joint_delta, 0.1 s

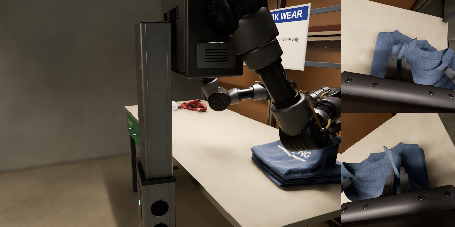R joints 25 9 -32 92 -47 -74 -92, 574 -79 970, 50 14 -85, -6 -98 -20, 9. L joints 22 3 -19 90 -44 -74 66, 587 82 968, 47 -20 -86, -5 -98 20, 8. Torso joints 944. Base. Camera -253 -920 1340, 21 95 -24, 98 -22 -1

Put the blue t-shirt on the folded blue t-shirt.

R521492505437496528487496 L525498493437511523486497 B500500500
